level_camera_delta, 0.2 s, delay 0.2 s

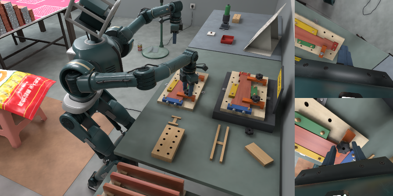R 192 753 1056, 1 100 0, 39 0 -92, 47. L 146 613 1387, 0 100 0, 15 0 99, 0. Base. Camera 1605, -2 60 80, 100 3 0

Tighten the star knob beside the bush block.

R500500500500393500500 L500500500500500500501 B500500500
